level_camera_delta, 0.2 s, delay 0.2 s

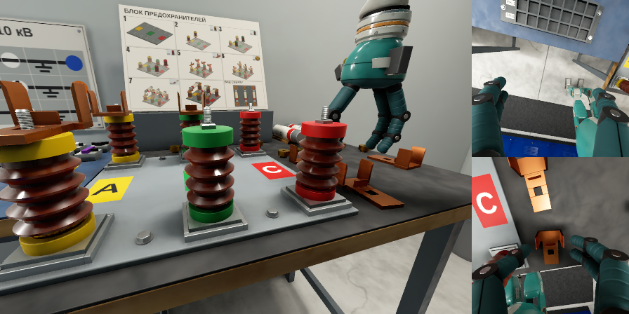R 204 68 302, 0 100 2, 99 -1 16, 59, tips 0 -38 145, 12 38 146, -12 38 147. L -535 -154 59, 0 100 -1, 89 0 46, 126, tips 0 75 145, 12 -74 147, -12 -74 147. Base. Camera 144, 0 29 96, 100 0 0

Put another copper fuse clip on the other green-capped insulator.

R499537499499499500493t500505500i500495500m500496500 L500500500 B500500500
